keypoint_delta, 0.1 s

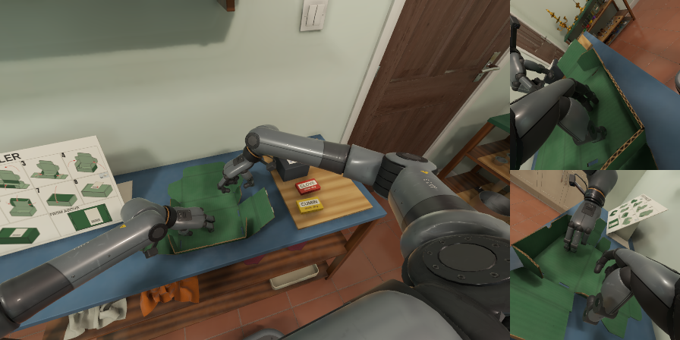R -64 583 457, 1 100 -6, -98 0 -17, 29, tips 17 15 108, 27 78 109, 6 44 75, -13 40 67. L -188 647 333, -3 98 19, -95 3 -32, 46, tips 16 -18 123, 27 -83 124, 6 -77 124, -13 -41 62. Base. Camera 1447, 0 73 68, 100 0 0

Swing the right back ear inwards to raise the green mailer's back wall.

R498505542507498485498498483t499500500i500499500m500501500r500500500 L498513500504500498495501495t501498500i500501500m500500500r500500500 B500500500
